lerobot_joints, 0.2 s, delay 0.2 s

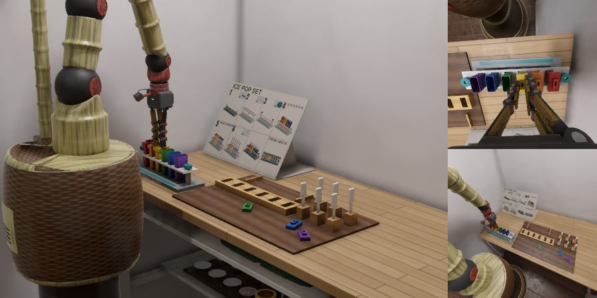R joints -39 15 21 120 -1 24 28, 370 273 129, 1 0 -100, -20 98 -1, 11. Torso joints 264. Base. Camera -406 -1923 767, 40 87 -28, 91 -42 0
{"j1.pos": -39.0, "j2.pos": 14.6, "j3.pos": 21.5, "j4.pos": 119.6, "j5.pos": -1.2, "j6.pos": 23.8, "j7.pos": 28.4, "grip.pos": 8, "t1.pos": 264.0, "forward.pos": 0.0, "left.pos": 0.0, "turn_left.pos": 0.0}

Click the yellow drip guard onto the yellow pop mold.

{"j1.pos": -39.1, "j2.pos": 14.8, "j3.pos": 21.5, "j4.pos": 119.6, "j5.pos": -1.2, "j6.pos": 23.9, "j7.pos": 28.5, "grip.pos": 20, "t1.pos": 264.0, "forward.pos": 0.0, "left.pos": 0.0, "turn_left.pos": 0.0}
